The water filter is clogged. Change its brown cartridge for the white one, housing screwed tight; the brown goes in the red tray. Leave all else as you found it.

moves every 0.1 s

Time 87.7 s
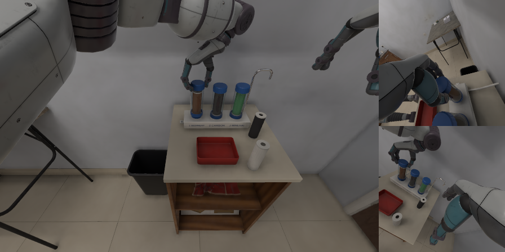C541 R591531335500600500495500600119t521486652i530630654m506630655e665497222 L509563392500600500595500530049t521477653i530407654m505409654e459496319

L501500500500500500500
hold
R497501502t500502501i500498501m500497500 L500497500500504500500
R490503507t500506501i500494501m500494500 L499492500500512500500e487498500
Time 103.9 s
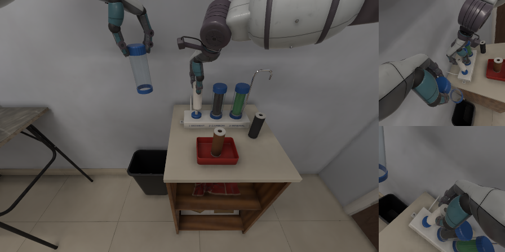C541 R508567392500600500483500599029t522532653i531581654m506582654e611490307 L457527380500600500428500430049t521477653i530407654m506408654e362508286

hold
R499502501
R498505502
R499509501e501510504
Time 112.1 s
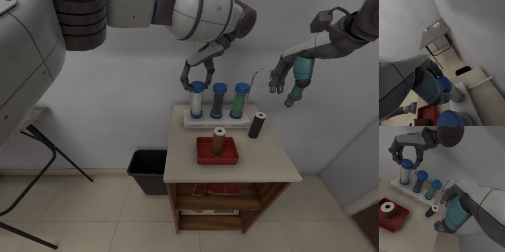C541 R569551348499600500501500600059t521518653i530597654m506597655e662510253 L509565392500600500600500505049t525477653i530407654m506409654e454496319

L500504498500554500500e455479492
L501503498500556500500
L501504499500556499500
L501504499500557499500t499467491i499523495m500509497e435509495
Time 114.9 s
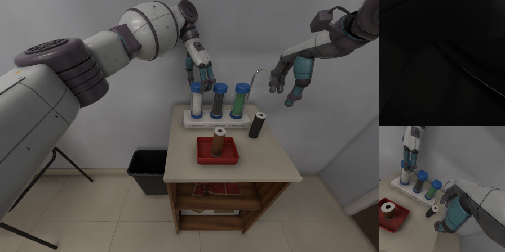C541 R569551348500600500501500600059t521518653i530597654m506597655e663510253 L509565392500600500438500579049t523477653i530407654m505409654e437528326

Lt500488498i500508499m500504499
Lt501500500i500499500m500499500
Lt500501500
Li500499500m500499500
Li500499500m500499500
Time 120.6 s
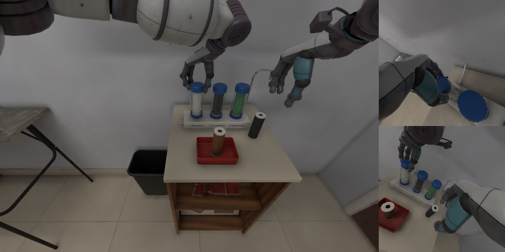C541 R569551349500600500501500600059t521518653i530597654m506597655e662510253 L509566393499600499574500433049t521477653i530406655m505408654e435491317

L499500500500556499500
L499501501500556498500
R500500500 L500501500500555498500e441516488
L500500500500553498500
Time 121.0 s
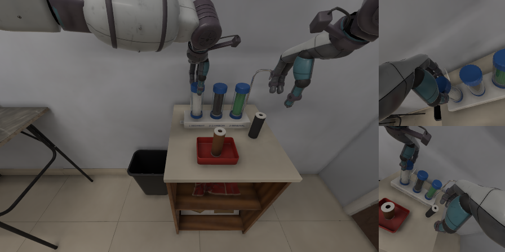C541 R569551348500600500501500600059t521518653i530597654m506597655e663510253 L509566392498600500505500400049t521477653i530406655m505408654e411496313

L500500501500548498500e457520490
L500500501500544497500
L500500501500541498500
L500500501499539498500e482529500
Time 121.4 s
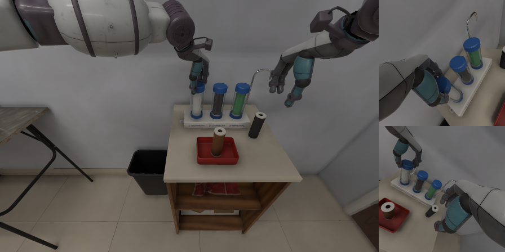C541 R569551348500600500501500600059t521518653i530597654m506597655e663510253 L509566392498600501446500416049t521477653i530407655m505408654e397505310

L500500501499538498500
L500500501499537498500e497525505
L500500501499536499500
L501500501499536499500
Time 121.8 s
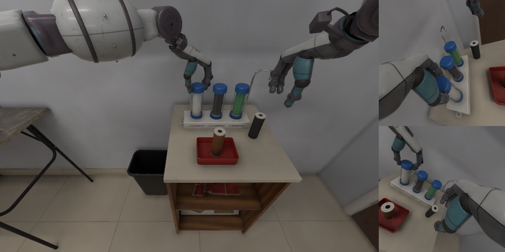C541 R569552349500600500501500600059t521518653i530597654m506597655e662510253 L508567392499600501411500454049t522477653i530407655m505409654e395515312

L501500501499538499500e517530513
L501500501499541499500
L501500501499544500500
L501500501499549500500t501466491e550516520
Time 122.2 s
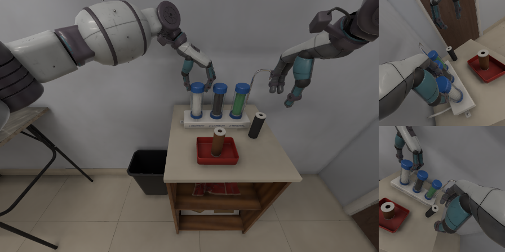C541 R569551348500600500501500600059t521518653i530597654m506597655e662510253 L509566392500600501401500511049t522477653i530406655m505409654e404527318

L501501501499553500500
L501501501499556501500e574501519
L501501500498554501500
L502500500498536501500
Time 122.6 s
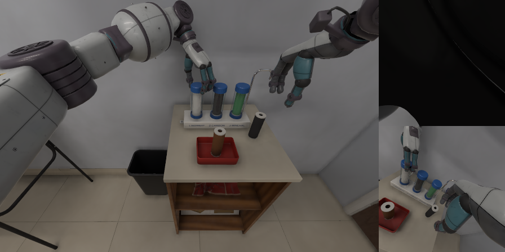C541 R569551348500600500501500600059t521518653i530597654m506597655e662510253 L508566392502600501434501576049t522477653i530406655m505408654e429529325

L502500500499516502500
hold
hold
hold
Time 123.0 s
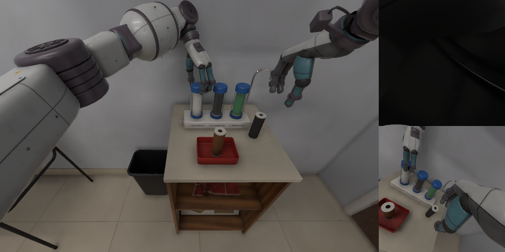C541 R569551348500600500501500600059t521518653i530597654m506597655e662510253 L509566392500600501440500580049t522477653i530406655m505408654e437528326

hold
Lt500481497i499513498m501505499
Lt500498500i500501500m500501500
Lt500501500i500499500m500499500
hold
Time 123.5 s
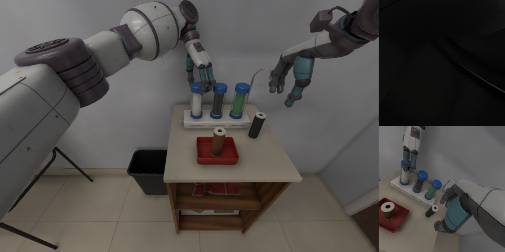C541 R569551348500600500501500600059t521518653i530597654m506597655e662510253 L509566392500600500440500580053t522479653i530405655m505407655e437528326

Lt500500499i500499500m500499500
Li500499500m500499500
Lt499503500i500496500m500496500
Lt499507500i500492500m500492500
Lt499508501i499494500m500494500
Lt500503500i499498500
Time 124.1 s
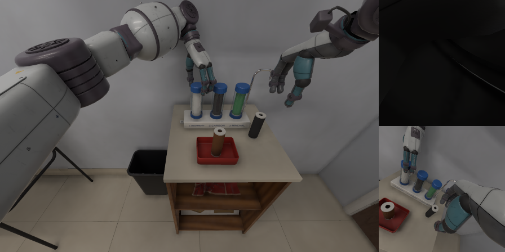C541 R569551348500600500501500600059t521518653i530597654m506597655e662510253 L509566392500600500440500580064t521484653i530398655m505401655e437528326

Li500502500
hold
L500497500500496500500t500499500
L500490500500489500500e486494498
L499487500500476500500e467493495
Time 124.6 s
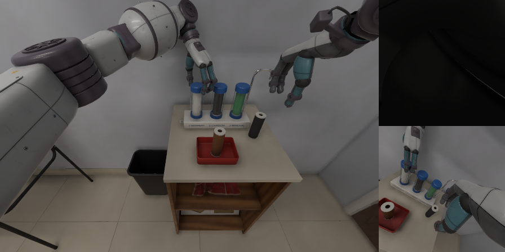C541 R569551348500600500501500600059t521518653i530597654m506597655e662510253 L509566392500600500437500577065t521485653i530399655m505400655e435527325

L498491500500460500500e444497490
L498497499500448499500e430500486
L498498500500445498500
L499498499501448498500e439483478
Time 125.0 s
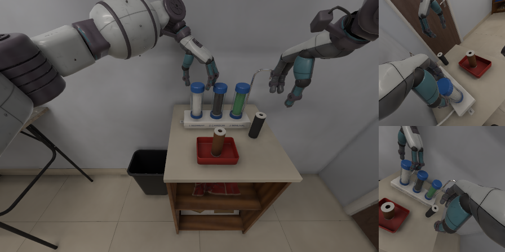C541 R569551348500600500501500600059t521518653i530597654m506597655e662510253 L509563392498600500405498530065t521485653i530399655m505400655e412525320

L500499499501453498500e453473479
L501499499501456498500
L501500499501459498500e474469482
Re499502502 L500500500501461498500
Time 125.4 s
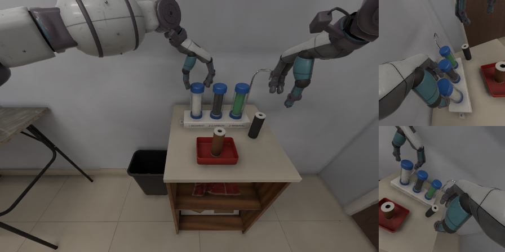C541 R569552349500600500501500600059t521518653i530597654m506597655e662510253 L509563392499600499409498459065t521485653i530399655m505400655e397514313

L500499500501462499500
L500500499501462500500e502459488
L501499500501463500500
L500499500501463500500e512474496
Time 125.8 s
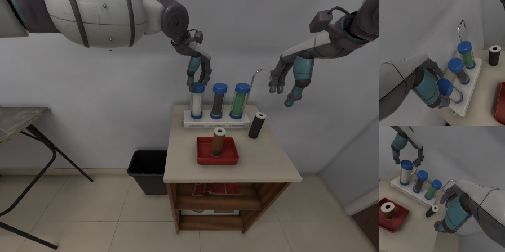C541 R569551348500600500501500600059t521518653i530597654m506597655e662510253 L509563392500600499442499418065t521485653i530399655m505400655e397498308

L500500500501461500500e513497505
L500501500501457501500e516518514
L499501501501452501500e526516517
L500501501500447502500
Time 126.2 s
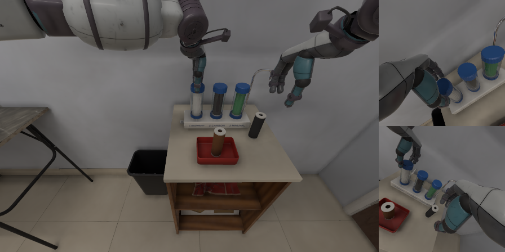C541 R569551348500600500501500600059t521518653i530597654m506597655e663510253 L509563392501600499498499400065t521485653i530399655m505400655e404501312

L501498501500444502500e556487515
L502499500500442502500
L501500500500442503500e567487511
L501502500499442503500
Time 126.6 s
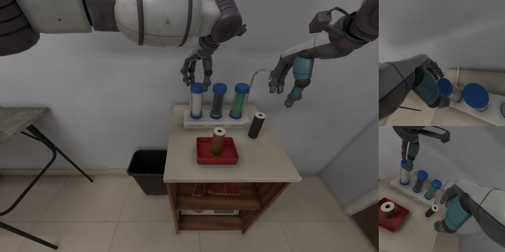C541 R569551348500600500501500600059t521518653i530597654m506597655e662510254 L509563392502600499570498429065t521485653i530399655m505400655e425497318

L501499500499442503500e566497507
L500500500499442503500e565497503
L500499500500443503500e561502502
L501505500500455502500e546507501
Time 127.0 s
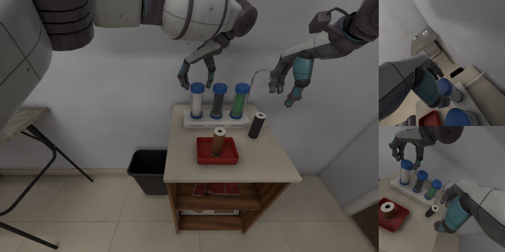C541 R569552349500600500501500600059t521518653i530597654m506597655e662510254 L509563392501600500600499502065t521485653i530399655m505400655e450497320

L501513500499470501500e531507500
L499511500499485501500
hold
hold
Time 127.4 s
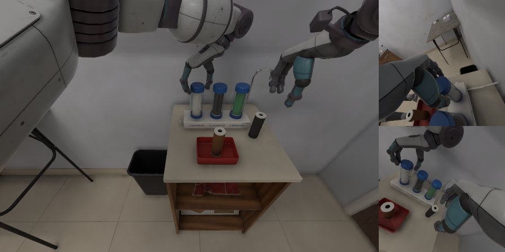C541 R569551348500600500501500600059t521518653i530597654m506597655e662510253 L509566392500600500595500530065t521485653i530399655m505400655e458499319

hold
Lt500499500i500501500m501502500
Lt500495500i500505500m501505500
Lt500492500i500508500m500508500
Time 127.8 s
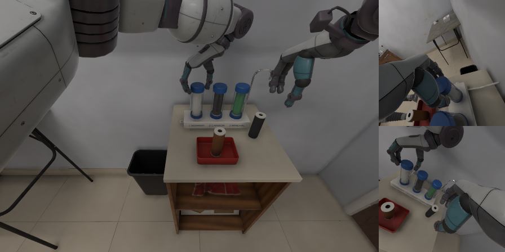C541 R569551348500600500501500600059t521518653i530597654m506597655e662510253 L509566392500600500595500530062t521484653i530401655m506402655e458499320

Lt500489500i500510500m500510500
Lt500490500i500501500m500505500
Lt500498500i499504499m500501500
Lt501485497i499513497m500505498
Lt502472494i499522496m500510497
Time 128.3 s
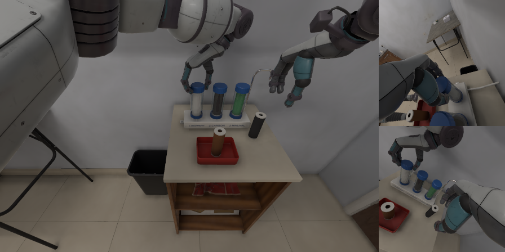C541 R569551348500600500501500600059t521518653i530597654m506597655e662510253 L509566392500600500596500530051t521478653i530406655m506408655e458499320

L500500500500502500500t503467491i500524494m500512496
L500501500500520500500e482499501
L500500500500541500500t503466491i499525494m501512497
L500500500500554499500e454479493
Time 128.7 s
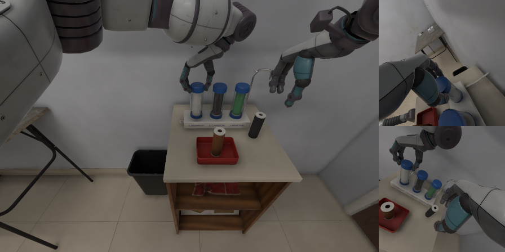C541 R569551348500600500501500600059t521518653i530597654m506597655e662510253 L509566392500600499600500493049t522477653i530407654m505409654e451497320

L500500500501558499500
L500500500501558499500e445481489
L500500500500557499500e437500492
L500500500500557499500
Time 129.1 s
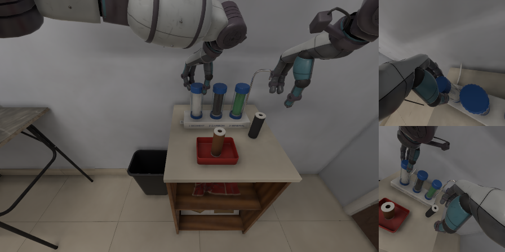C541 R569552349500600500501500600059t521518653i530597654m506597655e662510253 L509567393499600499563500422049t521477653i530407654m505409654e430491316

L500500500500557498500
L500500500501556498500e439515488
L500500500500554498500
L500500500500549498500e454523490
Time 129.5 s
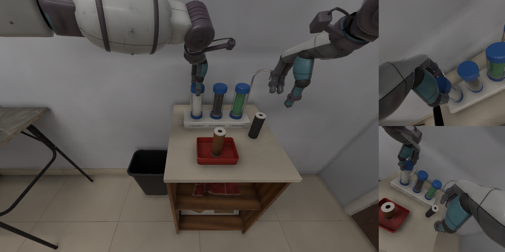C541 R569552349500600500501500600059t521518653i530597654m506597655e663511253 L509567392498600500490500400049t522477653i530407654m505409654e407498312

L500500500500544498500
L500500500499541498500e472525495
L500500501499539498500
L500500501499537498500
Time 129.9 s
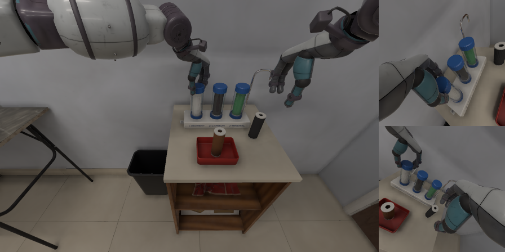C541 R569551348500600500501500600059t521518653i530597654m506597655e662510253 L509567392498600501443499418049t521477653i530407654m505409654e396507311

L500500500499536498500e495527504
L500500500499537499500t502467492i500524495e503523507
L501500500499537499500
L501500500499538499500
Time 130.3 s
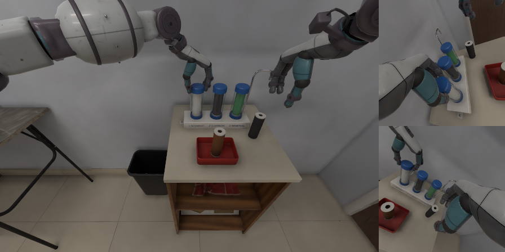C541 R569552349500600500501500600059t521518653i530597654m506597655e662510253 L509567392500600501407500463049t521478653i531407655m506409654e395518313

L500500500499541499500e524528515
L500500500499545500500t502468492i499522495m501511497
L501500500499548501500t502469493
L500500501499553501500t502470493i499521495m500510497e563509521
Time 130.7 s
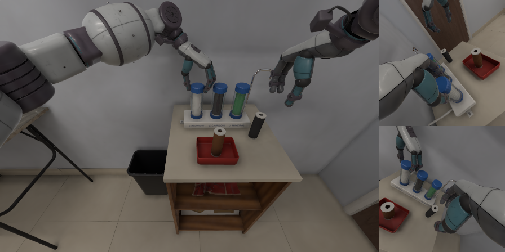C541 R569551348500600500501500600059t521518653i530597654m506597655e662510253 L509567392500600501403500526049t523478653i531407655m506409655e408528319

L500500500499556501500t501470493
L501500500499558501500i499522495e581494515
L501500499499550501500t498468492i499524495m501511497
L500500499499530502500t492468491i500525494
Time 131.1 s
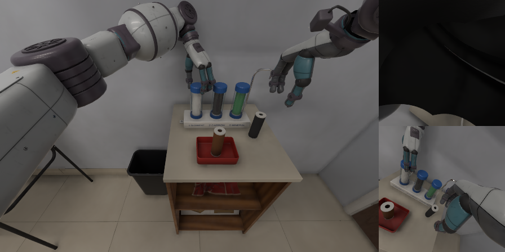C541 R569551348500600500501500600059t521518653i530597654m506597655e662510253 L509566392502600501443501582046t537476653i528406655m504412654e435528325

Lt484468491
L497500498t479468491m502507497
Lt477469491
Lt494482497i502515498m502505499
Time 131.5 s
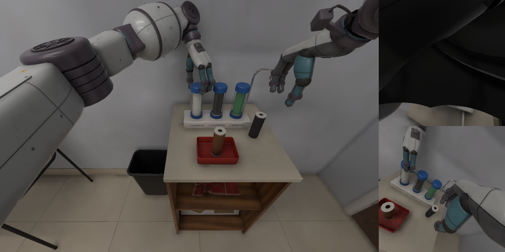C541 R569551348500600500501500600059t521518653i530597654m506597655e662510253 L509567392501600500445500583046t536476653i527406655m504411654e439527326

Lt499497500i500503500m500502500
Lt501500500i500499500m500501500
Lt500501500m499500500
Li500499500m500499500
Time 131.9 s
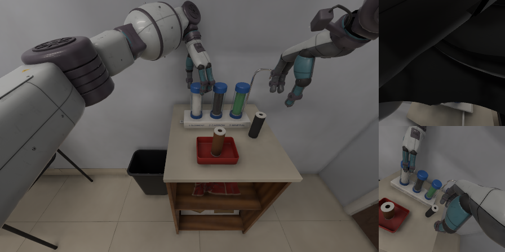C541 R569551348500600500501500600059t521518653i530597654m506597655e662510253 L509567392501600500447500585050t538478653i527404655m503410654e440527326

Lt500501500
Lt500504500i500496500m501496500
Lt493508500i501492500m501489500
Lt489508500i502492499m502486499
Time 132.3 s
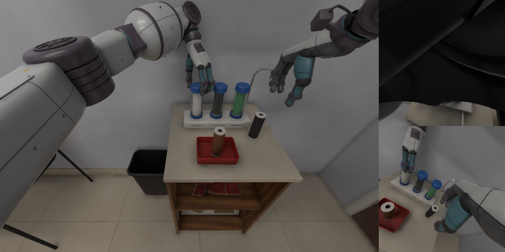C541 R569551348500600500501500600059t521518653i530597654m506597655e662510253 L509567392500600500448500585062t534483653i528398655m504402654e441527326

Lt488505500i502496500m502491500
Lt491502500i501500500m501498500
Lt494501500i501502500
L500497500
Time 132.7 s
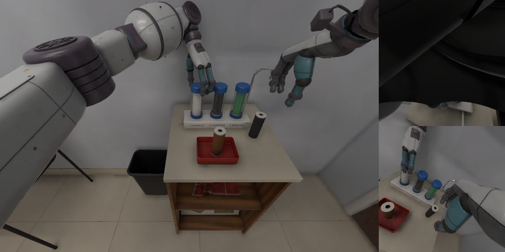C541 R569551348500600500501500600059t521518653i530597654m506597655e662510253 L509567392500600500448500585069t523487653i530397655m506397654e441527326

L500491500
L500484500500499500500
L499477499500497500500
L497473495500493500500e486485497
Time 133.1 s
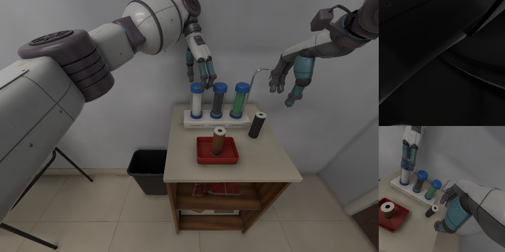C541 R569551348500600500501500600059t521518653i530597654m506597655e662510253 L508559392500600500445500584069t522487653i530398654m506397654e441525326

L491473487500488500500
L484477480500483500500
L479483474500481500500
L479488473500482499500
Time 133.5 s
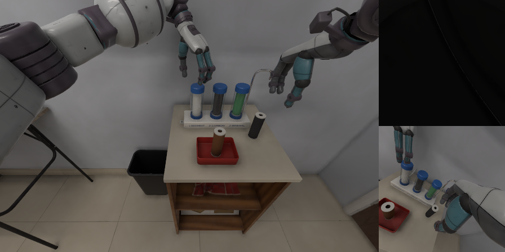C541 R569552348500600500501500600059t521518653i530597654m506597655e663511253 L503552384499600501428498569069t522487653i530398654m506398654e422522323

L482491475499486499500e448499485
L485493479499489499500
L489494484499492499500
L491497489499495499500
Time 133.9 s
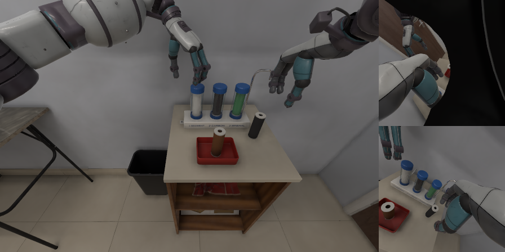C541 R569552349500600500501500600059t521518653i530597654m506597655e662511253 L497549376499600501418499558069t522487653i530398654m506398654e405521318

L495499494
hold
hold
hold
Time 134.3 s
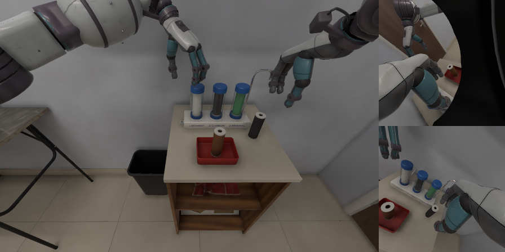C541 R569552348500600500501500600059t521518653i530597654m506597655e662510253 L496549375500600500418500557069t522487653i530398654m506398654e402521317

hold
hold
hold
hold
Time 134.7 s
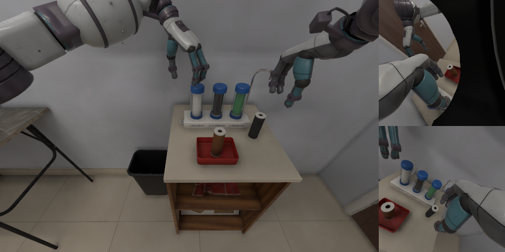C541 R569552348500600500501500600059t521518653i530597654m506597655e662510253 L496549375500600500418500557069t522487653i530398654m506398654e402522317

hold
hold
hold
hold
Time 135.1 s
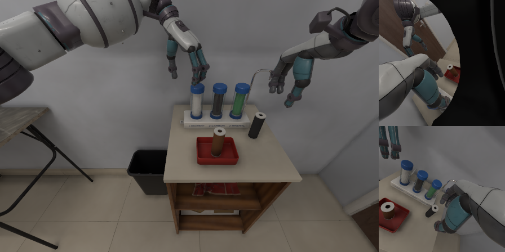C541 R569552348500600500501500600059t521518653i530597654m506597655e662510253 L496549375500600500418500557069t522487653i530398654m506398654e402522317

done
